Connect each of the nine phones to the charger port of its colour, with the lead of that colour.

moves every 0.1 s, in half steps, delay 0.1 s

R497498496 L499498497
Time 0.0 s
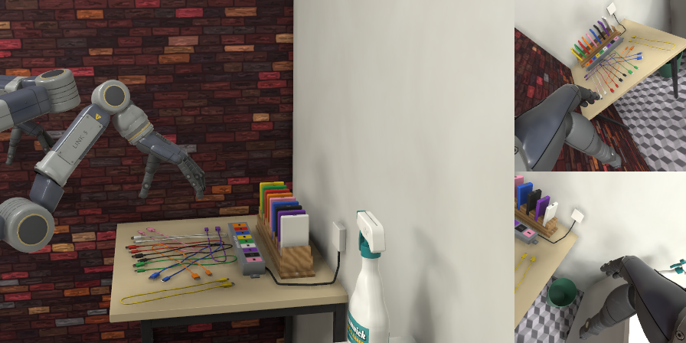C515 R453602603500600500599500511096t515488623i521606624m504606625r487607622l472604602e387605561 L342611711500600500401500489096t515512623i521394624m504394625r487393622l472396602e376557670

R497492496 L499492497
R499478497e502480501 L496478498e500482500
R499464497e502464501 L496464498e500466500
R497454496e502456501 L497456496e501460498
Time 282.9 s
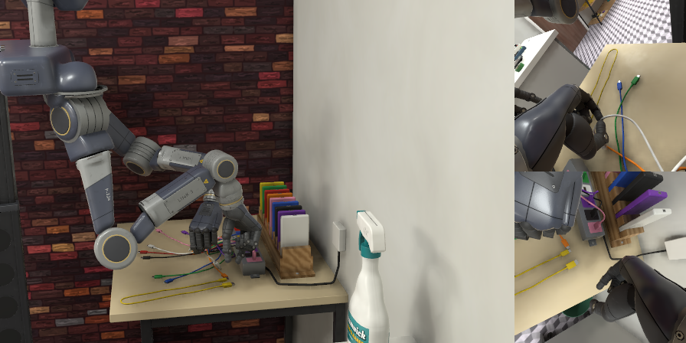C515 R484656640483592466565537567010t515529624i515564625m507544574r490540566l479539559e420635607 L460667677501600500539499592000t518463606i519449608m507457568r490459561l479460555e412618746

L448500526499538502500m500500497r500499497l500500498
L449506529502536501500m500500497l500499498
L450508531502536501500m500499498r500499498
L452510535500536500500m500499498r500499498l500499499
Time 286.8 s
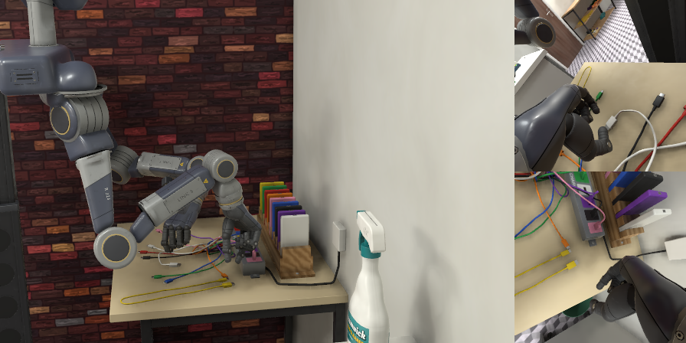C515 R484656640483592466565537567010t515529624i515564625m507544574r490540566l479539559e419635607 L443671690497600494540507591014t518473607i517433608m506456574r490460566l479461560e394626755

L521502488497462501500
L509500495
L500500500500496500500
hold
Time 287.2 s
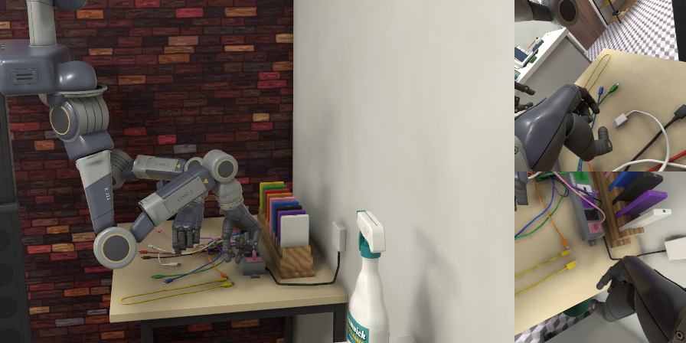C515 R484656640483592466565537567010t515529624i515564625m507544574r490540566l479539559e419635607 L447672688498600491519509598014t518473607i517433608m506456574r490460566l479461560e390629753

hold
hold
hold
L496500498
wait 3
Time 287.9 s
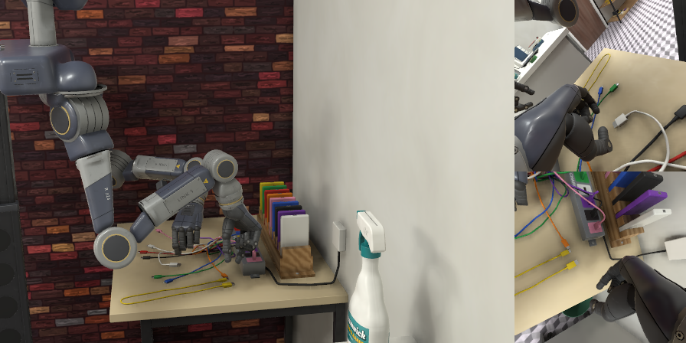C515 R484656640483592466565537567010t515529624i515564625m507544574r490540566l479539559e419635607 L447672688498600491519509598014t518473607i517433608m506456574r490460566l479461560e390629753

L482526505498488499500
L468550507498476499500
L471544504500482500500
L484526501
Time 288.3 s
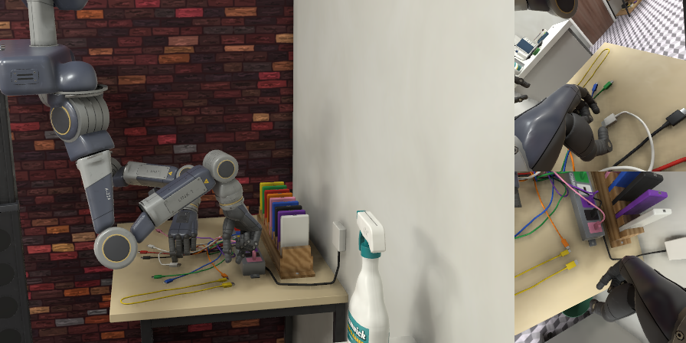C515 R484656641483592466565537567010t515529624i515564625m507544574r490540566l479539559e419635607 L443679688499600490508510599014t518473607i517433608m506456574r490460566l479461560e381633751

R500500500 L494518499
L500512500
hold
L497502501
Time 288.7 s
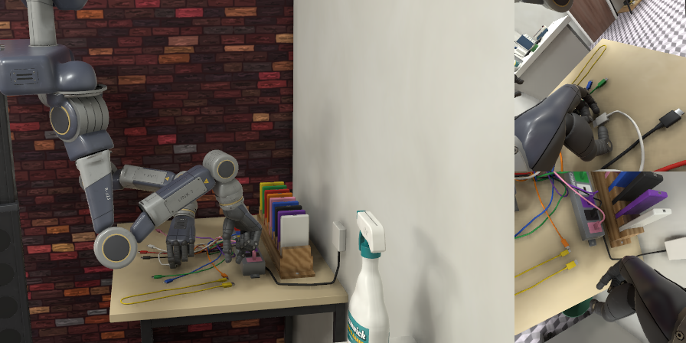C515 R484656640483592466565537567010t515529624i515564625m507544574r490540566l479539559e420635607 L442682688499600491508509599014t518473606i517433608m506456574r490460566l479461560e378634749

hold
Lt499501501
Rt500496500i500504500 Lt500497501i501504500
Rt500495500i500505500 Lt500496501i501505500
Li500505500
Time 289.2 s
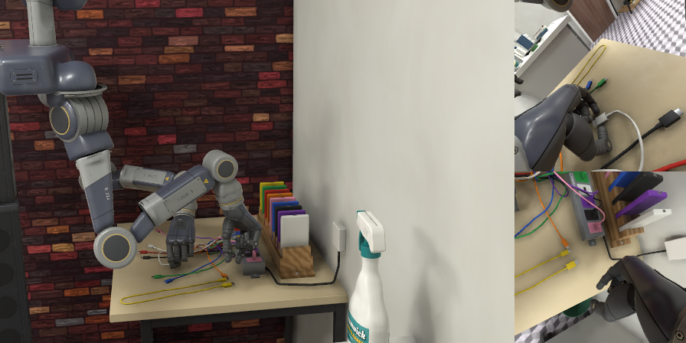C515 R484656641483592466565537567010t515529624i515565625m507544574r490540566l479539559e420635607 L442682689499600491508509599013t517473606i517433608m506456574r490460566l479461560e378634749

Lt500497500i500505500
Li500505500
Lt500498500i501505500
Lt500502500i500501499
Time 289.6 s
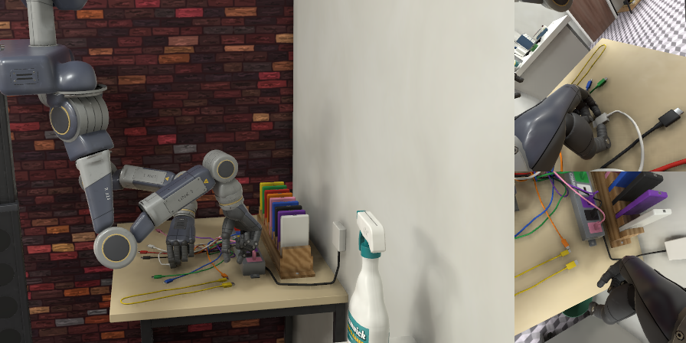C515 R484656641483592466565537567017t515525624i515569625m507544574r490540566l479539559e420635607 L442682689499600491507509599006t517468606i518439608m506456574r490460566l479461560e378634749

Lt501499499i501503498m500500499r500500499l500500499
Lt501496498i501505496m500500497r500500497l501500497
Lt501494498i501507497
L498498499m500500497r500500497
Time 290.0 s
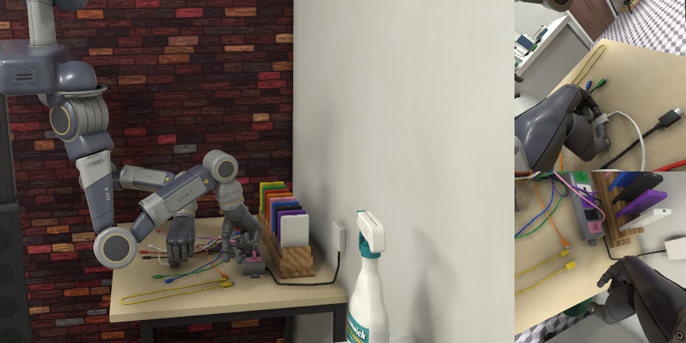C515 R484656640483592466565537567017t515525624i515569625m507544574r490540566l479539559e420635607 L442682688499600491508509599005t518468605i518441607m506456573r490460565l479461559e378634749

L498492499t500494498i501508497m500500497r500500497l501500497
L497484501m500500497
L497472501m500500497r500500497
R496498503 L498464499m500500497r500500497l500500498
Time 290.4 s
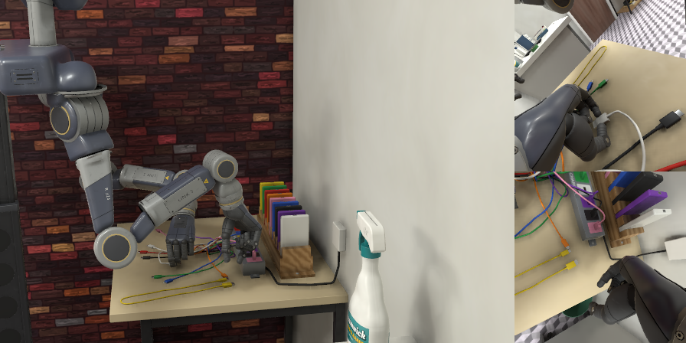C515 R484656640483592466565537567017t515525624i515569625m507544574r490540566l479539559e420635607 L442681688499600491508509599004t518467606i518441608m506456569r490460561l479461555e378634749

R496492513504496497500 L494456495e501502498
R492486530506492496500 L488454492497496501500m500500497r500499497l500499498e497504496
R488478548510490494500 L489460495489482515500e491504496
R483470563511486492500 L497468501477468529500m500500497l500499499e486504491
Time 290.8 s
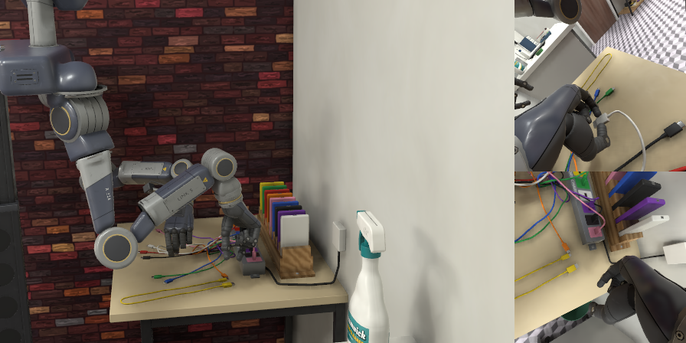C515 R484654644485593467563534570017t515525624i515569625m507544574r490540566l479539559e420635607 L441672687499600490506510599004t518467606i518441608m507456566r491460558l479461553e378634749

R482466571511484490500 L506476510473462534500
R483466572511484490500 L514478518471460533500t501493496m500499498r499499499l500499499
R482466571513486491500 L519478525472458531500
R482466571513484491500 L525476527473458529500
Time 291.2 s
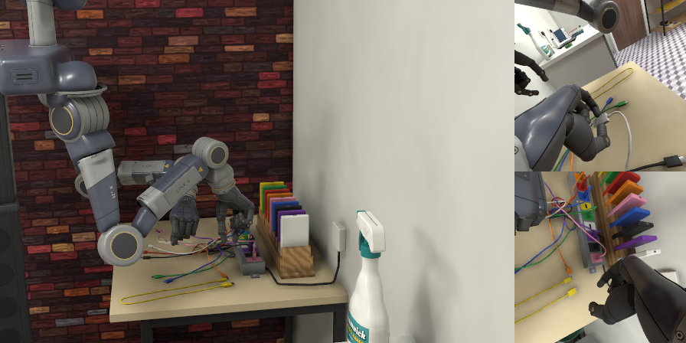C515 R481648658495596474557524579017t515525624i515569625m507544574r490540566l479539559e423635609 L442666688482594470476526594004t518467606i518441608m507456563r490459557l479459552e375636747

R481466568511484490500 L530474530473458529500r500498499l500499499
R481466568510484489500 L533474533473458529500
R482468571511484490500e534488507 L534474536472460531500
R482468571512482488500 L536474537470462530500
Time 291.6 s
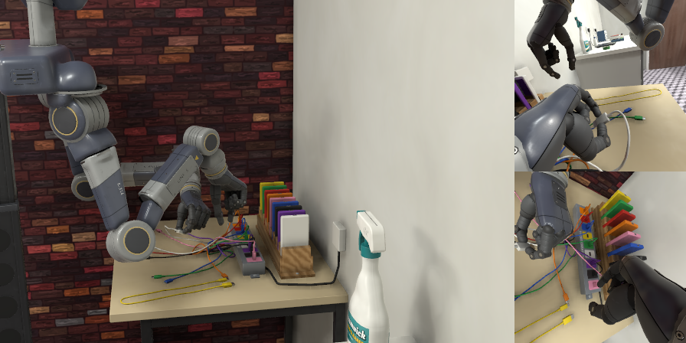C515 R478641672504598481550515586017t515525624i515569625m507544574r490540566l479539559e428633612 L447661693476582447446534577005t518467606i518441608m506455563r490458556l478458551e372637745

R481468568512482488500 L539472539467464531500
R478468569511484487500 L538472540465466532500
R480468570511484487500 L536474540463468531500
R480470570512482488500 L537474538461468530500
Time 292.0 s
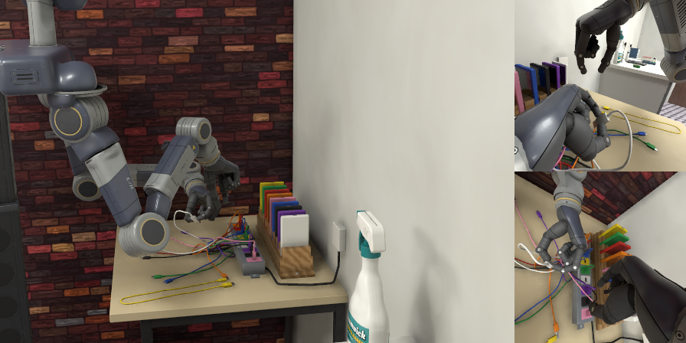C515 R474634690515598491537502593017t515525624i515569625m507544574r490540566l479539559e435631615 L457653702478557421417532546005t518467606i518441608m506455563r490457556l478458551e372637746

R480474570512480488500 L536474537458470528500
R481478567513480486500 L535476534458472527500
R488492554512484488500 L525484525466478519500
R494502535509488491500 L515490516476486513500
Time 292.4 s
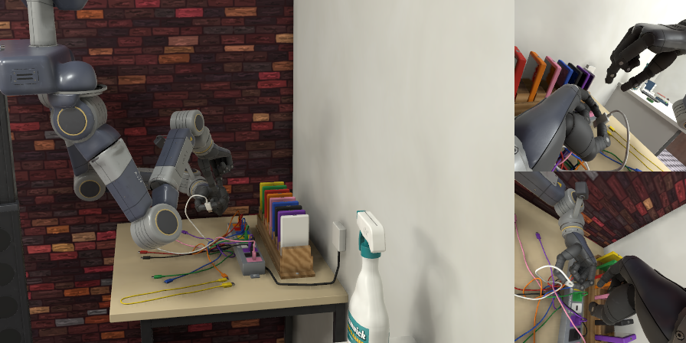C515 R470628706525597503523491597017t515525624i515569625m507544574r490540566l479539559e441628620 L465646710489526404404522517005t518467606i518441608m506455563r490457556l478458551e372637745

R497504516 L505494504486492507500
hold
L499498497500500500500
hold
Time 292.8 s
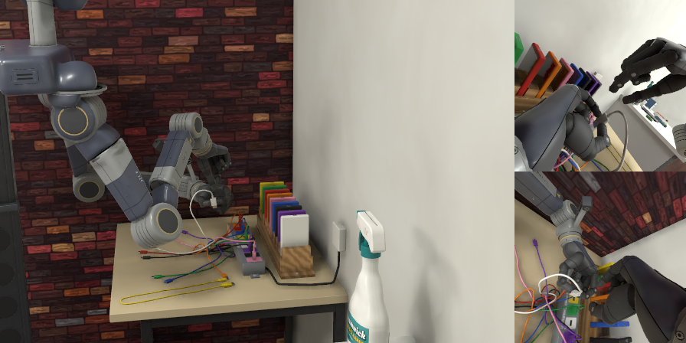C515 R470628711529596508518487598017t515525624i515569625m507544574r490540566l479539559e441628621 L468645712494513401402517508005t518467606i518441608m506455563r490457556l478458551e372637744

L498500499
hold
R499500497
hold
hold
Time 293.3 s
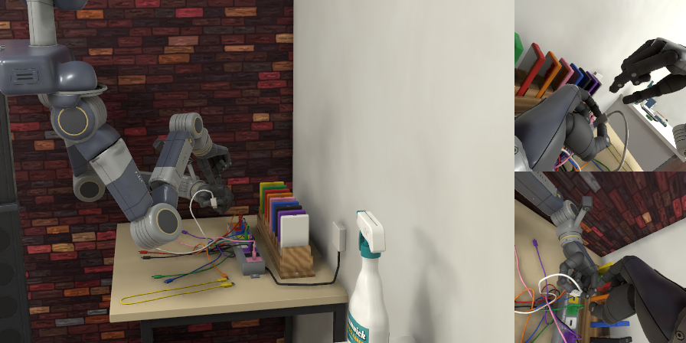C515 R470629711528596508518487598017t515525624i515569625m507544574r490540566l479539559e440629621 L468645712494514401402517508005t518467606i518441608m506455563r490457556l478458551e372637744

hold
R502522501502500501500t501505500i500495500
R503544504501502503500e474514490
R490548506501502503500t500505500i500495500e470516492
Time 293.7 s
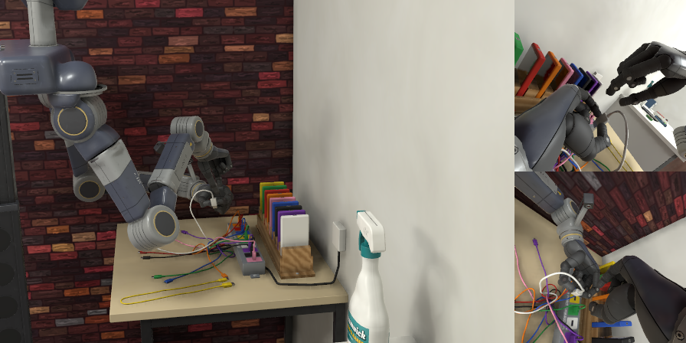C515 R471632711528596508518486597014t515527624i515567625m507544574r490540566l479539559e439629621 L468645712494514401402517508005t518467606i518441608m506455563r490457556l478458551e372637744

R479540508t500504500i500495500
R480526506t500504500i500495500
R486512502t500504500i501495500
R493504501t500504500i501495500
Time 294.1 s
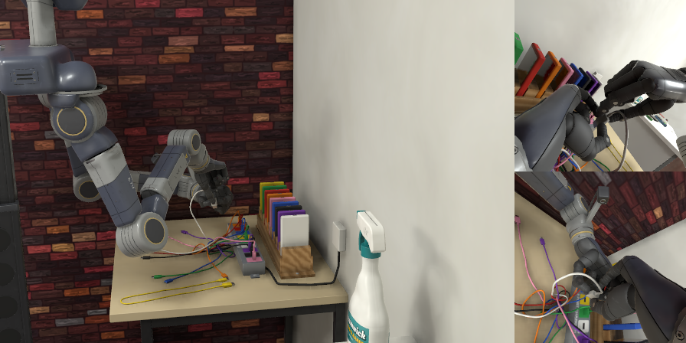C515 R468639713527596508519486597005t515532624i515561626m507544574r490540566l479539559e432633619 L468645712494514401402517508005t518467606i518441608m506455563r490457556l478458551e372637744

Rt500504500i501495500
Rt500504500i500495500 Lt499494496
Rt500505500i500495500
Rt500501499i500498499
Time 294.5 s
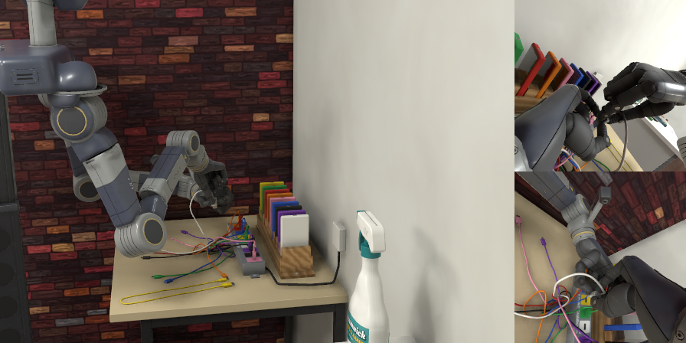C515 R467640713527596508519486597000t515535625i516556626m507544574r490540566l479539559e432633620 L468645712494514401402517508005t518467606i518440608m506455563r490457556l478458551e372637744

Rt500506498i501494498m500500499r500500499
Rt501510496i502490496m500500497r500500497l500500498 Lt500495498i501506497
Rt501512496i502489496 Lt500498499i500502499
R499500497m500500497r500500497l501500497 Lt500501500i500499500
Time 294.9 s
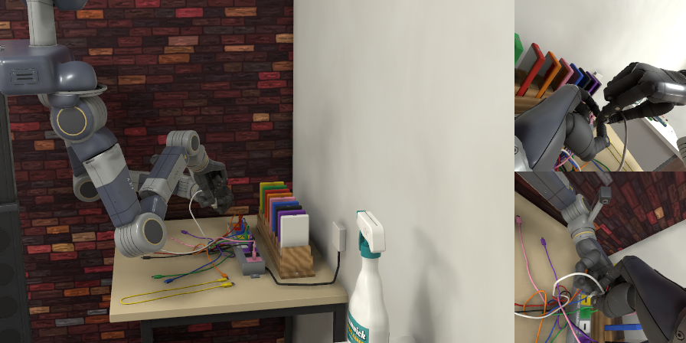C515 R467640713527596508519486597000t515536624i516555626m507544572r490540564l479539558e432633620 L468645712494514401402517508005t517467606i518440608m506455563r490457556l478458551e372637744

Ri502489496m500500497r500500497 Lt500502500i500498500
Rm500500497l501501498 Lt500504501i500497500
Rm500500497r500500497l500500498 Lt500505500i500496500
Lt499511500i498488499m500501505r500502504l500502504
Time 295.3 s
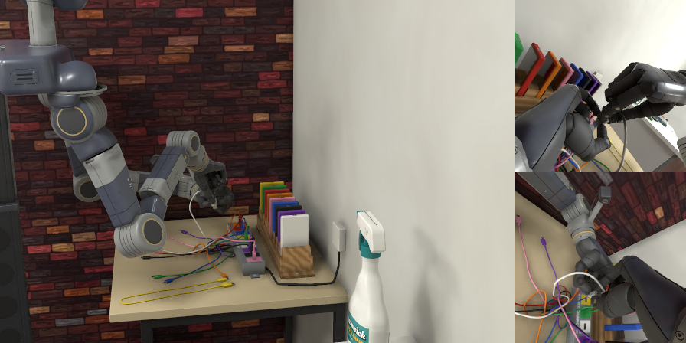C515 R467640713527596508519486597000t515537624i517555626m507544569r491540561l480539556e431633619 L468645712494514401402517508008t517469606i518438609m506455563r490457556l478458551e372637744

Rm500500497r500500497l500500498 Lt498516505i497481504m500501506r500501504l500501503
Lt498518513i498477515m500500506r500502507l501502506
Rm500500497r499501498l500501498 Lt501518517i499484516m500500506l500501503
Lt500511512m500500506r500500504l500500503
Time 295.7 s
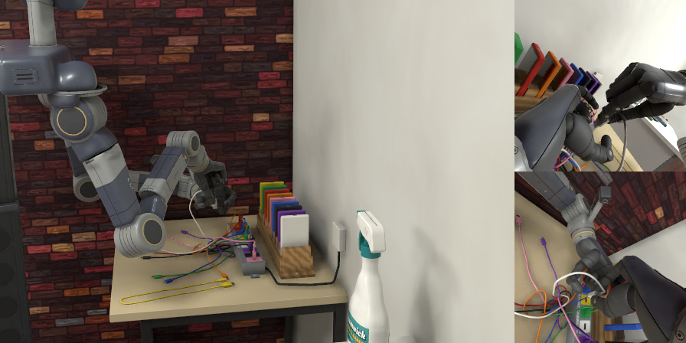C515 R467640713527596508519486597000t515537624i517555626m507544565r491540558l479540553e431633619 L468645712494514401402517508038t515488616i515414620m506456569r490459561l478460555e372637744

Lt501506505i500497503r500500502l500500502
Rm500501498r500501499l500501499 Lt499502501r500500502
Lt500501500r500500502
Lt499501500r500500502l501500501
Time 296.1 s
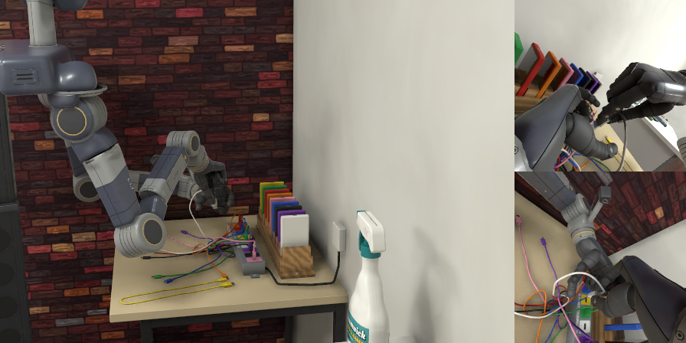C515 R467640713527596508519486597000t515537624i517555626m507545563r490541557l478541552e431633619 L468645712494514401402517508050t516497624i515409625m506456574r490459565l478460558e372637744

R497496496r500501499l500501499 L499500502
R497494492 L499502506
R495490482 L501504516l500501501
R494486475 L500504522502498501500
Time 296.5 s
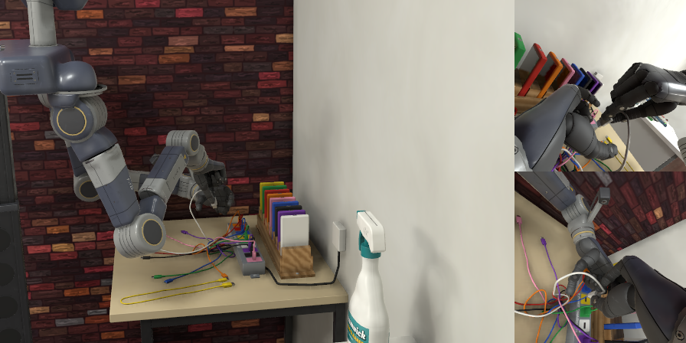C515 R467639712527596508519486597000t515537624i517555626m507545562r490542556l478542551e431633619 L468645713494514401402517508050t515498624i515409625m506456574r490459566l479460559e372637744

R495490482 L498504519511494501500
R499496493500502500500 L498504514523488502500
R505502494497512501500 L496504518537482502500
R515508492495526502500 L494506526547476498500
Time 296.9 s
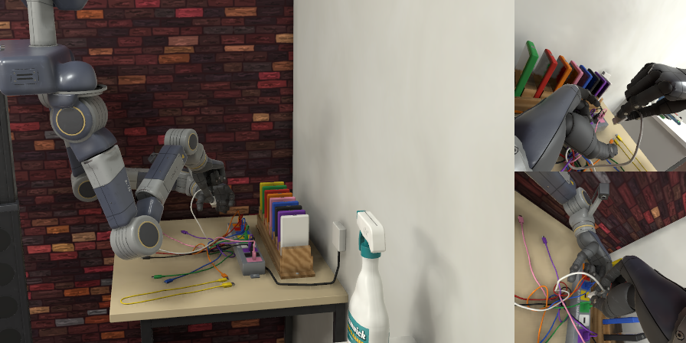C515 R467638709527596508521486597000t515537624i517555626m507545562r490542556l478542551e429634618 L469647717500525403401515504050t515498624i515409625m506456574r490459566l479461560e371637745

R528518491493540505500 L494508535554476495500
R540528495493552505500 L495508542556480494500
R546534497491558505500 L497508547557486492500
R546532497489558504500 L497510552558490490500
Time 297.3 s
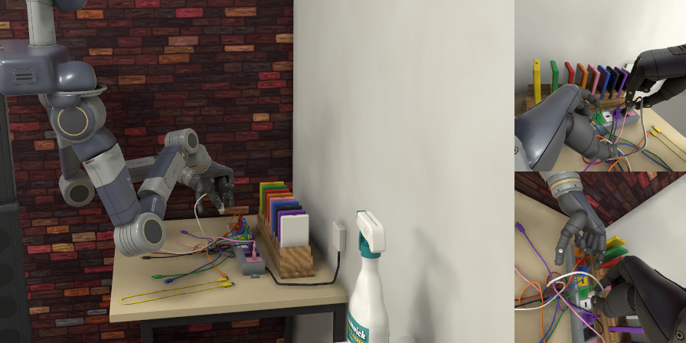C515 R474643707523597494551493586000t515537624i517555626m507545562r490542556l478542551e431634622 L468650726517560422402520494050t515498624i515409625m506456574r490459566l479461560e364639738

R543528498489558504500 L497508556558494490500
R538526498489558504500e539476543 L496508560558494490500
R536524499492558503500e536474546 L496506564557494487500
R534522499493558501500e529476550 L495506566558494486500
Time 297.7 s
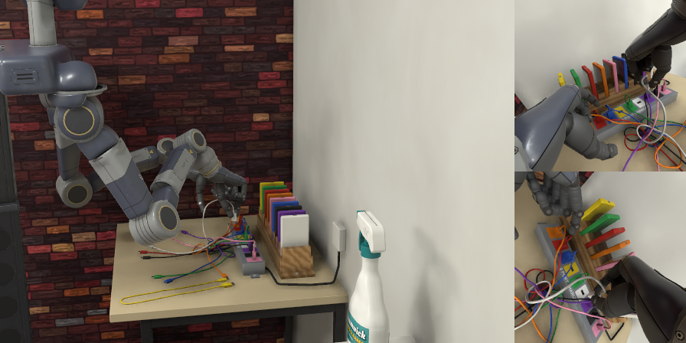C515 R482649706515597479579500561000t515537624i517555626m507545562r490542556l478542551e438630630 L469653739525584451404528499050t515498624i515409625m506456574r490459566l479461560e363639736

R531524499494558499500 L495506566557492483500
R529526500495556497500 L497504561553490481500
R526532501497542496500 L497502543544492483500
R521534501499526497500 L496502522532494489500
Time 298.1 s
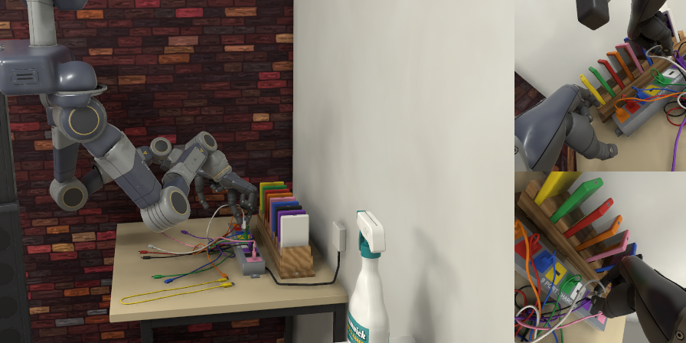C515 R489655706503595470598502517000t515537624i517555626m507545562r490542556l478542551e443625641 L469655756539592495408539508050t515498624i515409625m506456574r490459566l479461560e360640729

R513530500500512500500 L497500507517496493500
R504522497500504500500 L498500499505498498500
R499512497t502511497r500501500
L499498497
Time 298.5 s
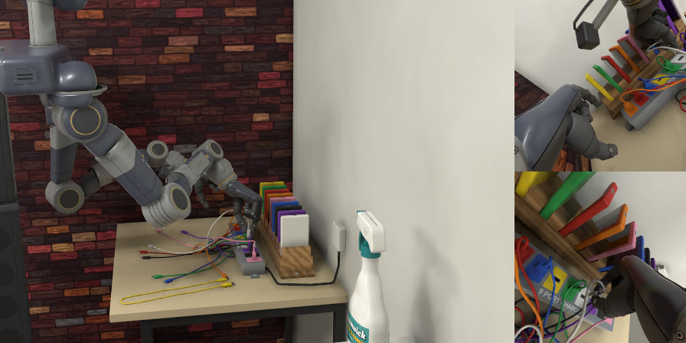C515 R492661706501595469600502509000t515537624i517555626m507545562r490542556l478542551e443624645 L468655759543590506410542510050t515498624i515409625m506456574r490459566l479461560e359640723

hold
hold
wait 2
L501498498
L502498496
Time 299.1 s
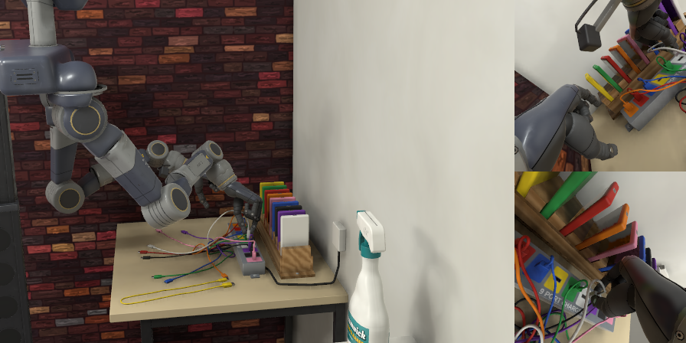C515 R492661706501595469600502509000t516537624i517555626m507545562r490543556l478542551e443624645 L468655759543590505410542510050t515498624i515409625m506456574r490459566l479461560e359640724

hold
hold
hold
R497508496504500497500
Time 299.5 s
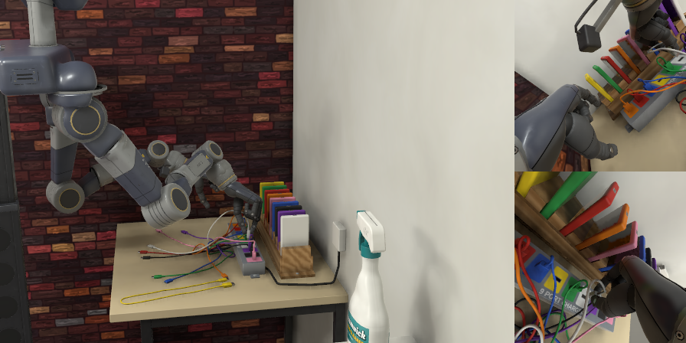C515 R492661706501595469600502509000t516537624i517555626m507545562r490543556l478542551e443624645 L469655758543590505410542510050t515498624i515409625m506456574r490459566l479461560e359640724

R495516496
hold
R496502498501500498500
hold
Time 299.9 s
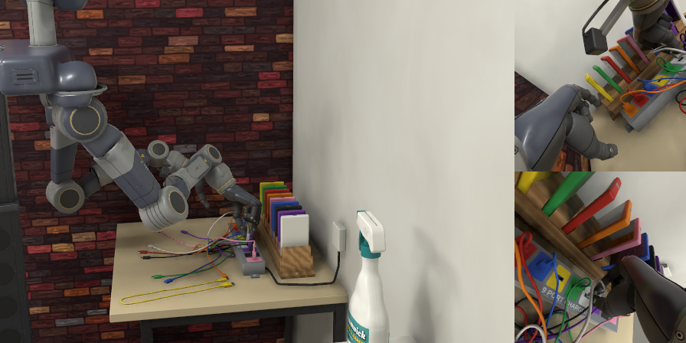C515 R492664706502596471600501509000t516537624i517555626m507545562r490543556l478542551e442625644 L469655758543590505410542510050t515498624i515409625m506456574r490459566l479461560e359640724

hold
R499500497503498499500
R499500497504498497500
R499502497502498496500
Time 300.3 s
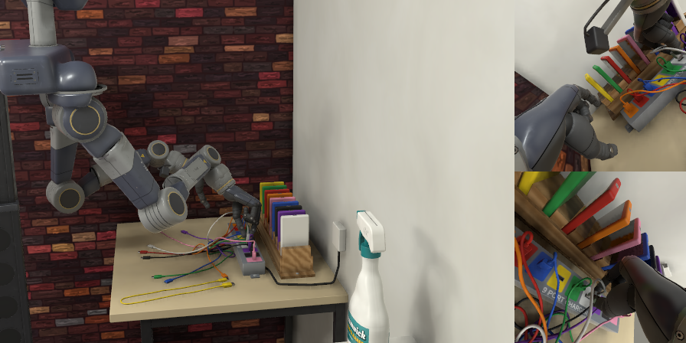C515 R492664706503596472600500510000t516537624i517555626m507545562r490543556l478542551e441626643 L469655758543590505410542510050t515498624i515409625m506456574r490459566l479461560e359640724

R498504499
hold
R499502502
R499500502504500500500
